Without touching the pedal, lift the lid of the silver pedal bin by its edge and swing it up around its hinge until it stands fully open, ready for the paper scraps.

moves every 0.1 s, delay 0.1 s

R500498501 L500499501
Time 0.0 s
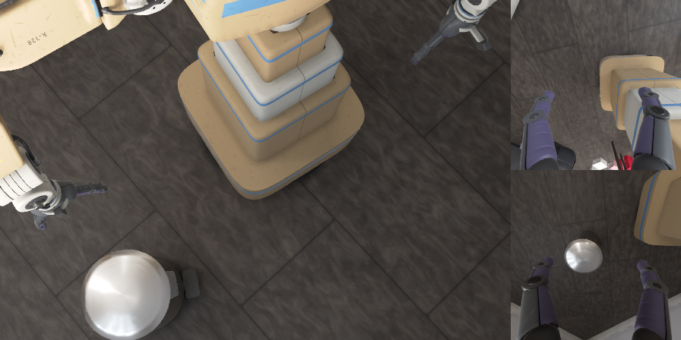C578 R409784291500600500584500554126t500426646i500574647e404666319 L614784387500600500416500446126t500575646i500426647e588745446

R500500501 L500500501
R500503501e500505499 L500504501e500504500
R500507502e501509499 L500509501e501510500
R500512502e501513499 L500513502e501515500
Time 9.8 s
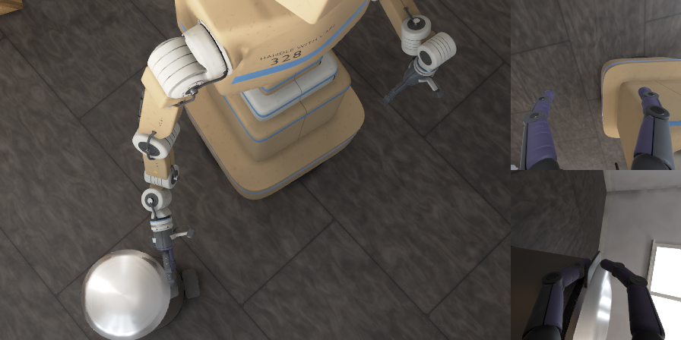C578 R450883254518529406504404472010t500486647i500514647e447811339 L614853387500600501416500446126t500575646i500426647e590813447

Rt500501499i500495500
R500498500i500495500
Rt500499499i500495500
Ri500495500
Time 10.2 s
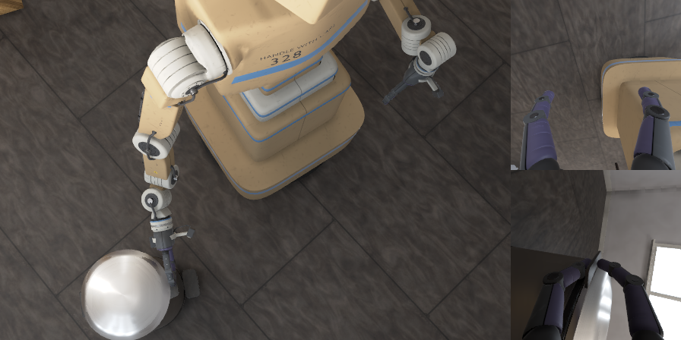C578 R450883254518529406504404472005t500487646i500509647e447811339 L614853387500600501416500446126t500575646i500426647e590813447

Rt500504499i500497499
Rt500508497i500492495
Rt500512495i500487492
Ri500487493
Rt500511495
Ri500487494
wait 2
R499492501500500497500
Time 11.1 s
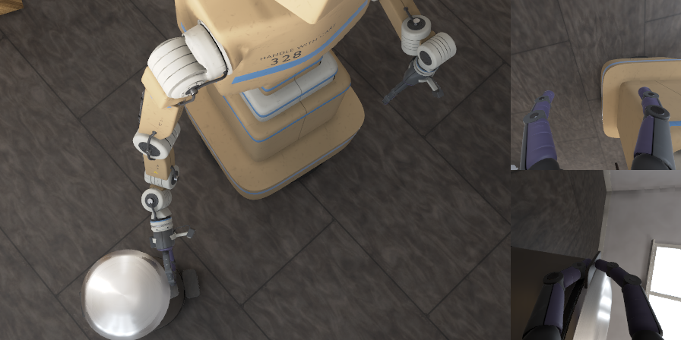C578 R450883254518529406504404472001t500488646i500506645e447811339 L614853387500600501416500446126t500575646i500426647e590813447

R499485501499500494500
R498477501498500490500
R496470500498501487500e465485502
R493463500498501484500e463480500
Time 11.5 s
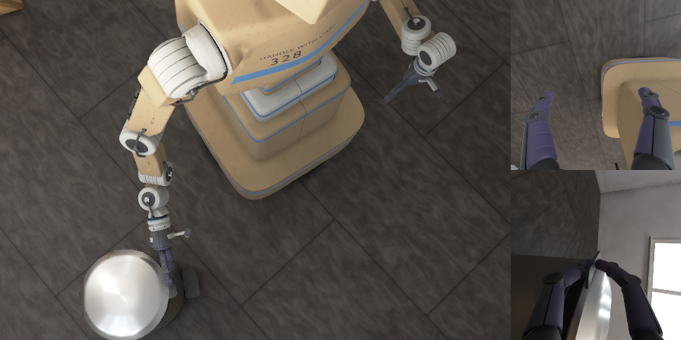C578 R449874254521525405491404473000t500488646i500505645e435806341 L614853387500600501416500446126t500575646i500426647e590813447

R490458499497501481500e466479501
R487456498497501480500
R485457498497502480500
R482459497497502481500 L500499501499500500500
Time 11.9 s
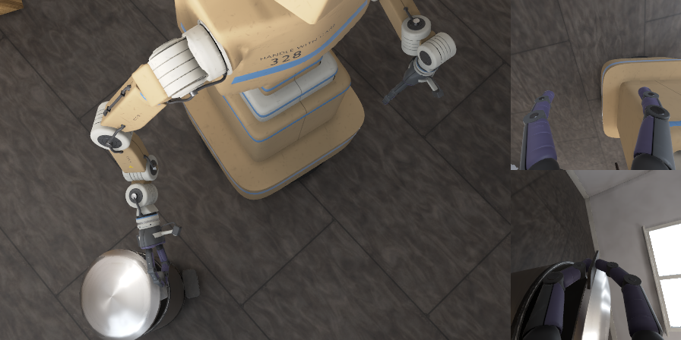C578 R444858253524516404465410476000t500489645i500506646e422797341 L614853387500600501416500446126t500575646i500426647e590813447

R479459497498502481500
R476460496499503480500
R474463496499503480500
R472465495499504481500
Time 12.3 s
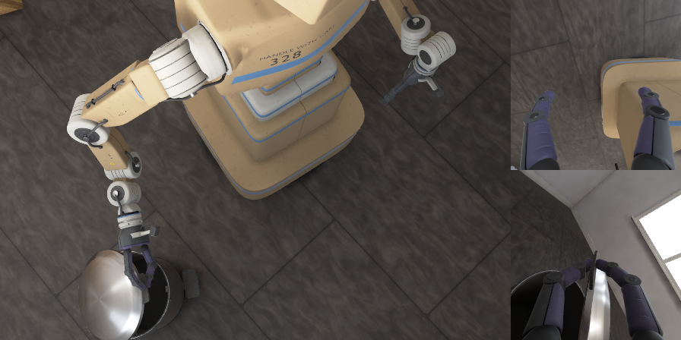C578 R436844251523509403443421479000t500489645i500506646e414790342 L613853387500600500416500446126t500575646i500426647e589813447

R468465494499504481500e486480498
R466468494500504481500
R464471494500504481500
R462473493500505481500
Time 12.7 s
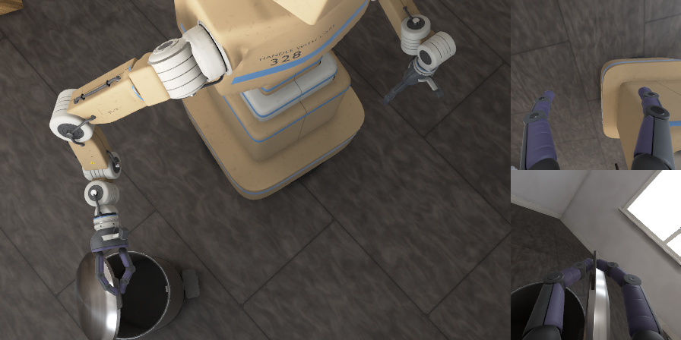C578 R422831248520504402422441482000t500489645i500506646e408781341 L613853387500600500416500446126t500575646i500426647e589813447

R460476492501505481500
R458479492502505481500
R457482492502506481500
R454484491502507481500e500501505
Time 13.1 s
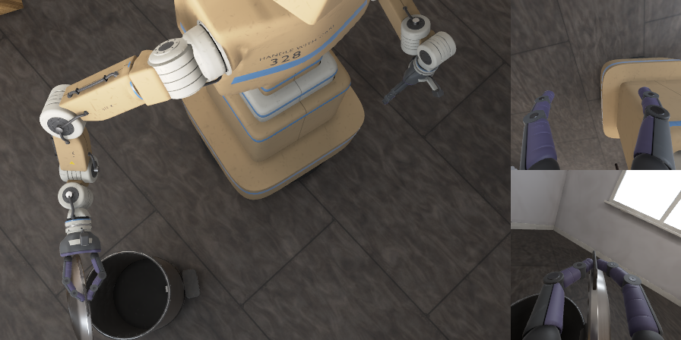C578 R403822243514502401406468486000t500489645i500506646e405775342 L614853387500600500416500446126t500575646i500426647e589813447

R454487491503507482500e501506508
R458491493503506484500e503508506
R464494494503505487500e505509502
R473495495502504490500e505508499
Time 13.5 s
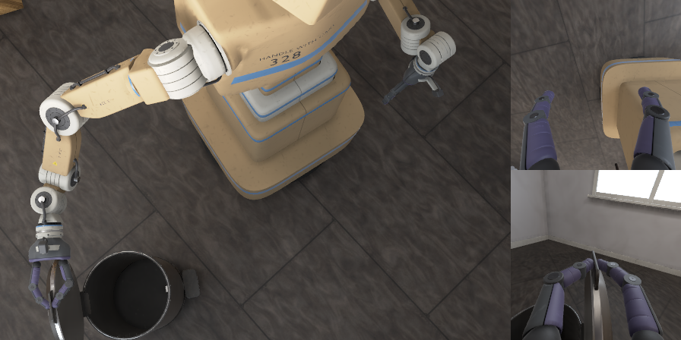C578 R387819240508504400401490491000t500490645i500506646e405777344 L613853387500600500416500446126t500575646i500426647e589813447

R481496498501503493500e504506498
R490496500501502497500e501504499
Re500501500
R500496502500501500500
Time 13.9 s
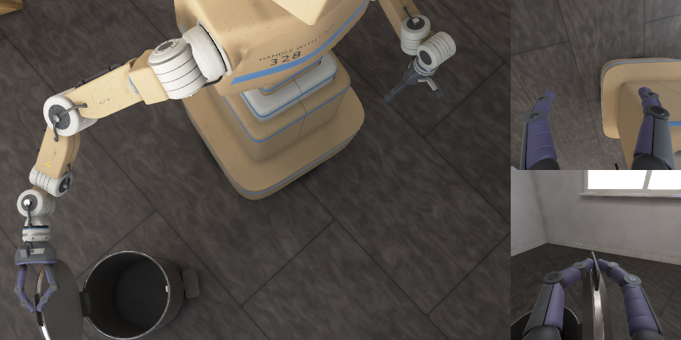C578 R381819239506506400400498494000t500489645i500506646e407779344 L613853387500600500416500446126t500575646i500426647e589813447

R500497502
R500498501t500507498i500489495
Rt500502499i500496498
R500498502t500499500i500501500
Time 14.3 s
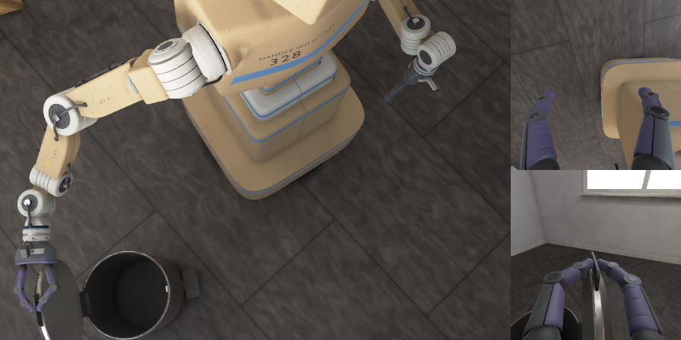C578 R381819239505506400400498495000t500489645i500506646e407779344 L614853387500600500416500446126t500575646i500426647e589813447

Rt500497500i500503500
Rt500495500i500505500
hold
Rt500499500i500505500
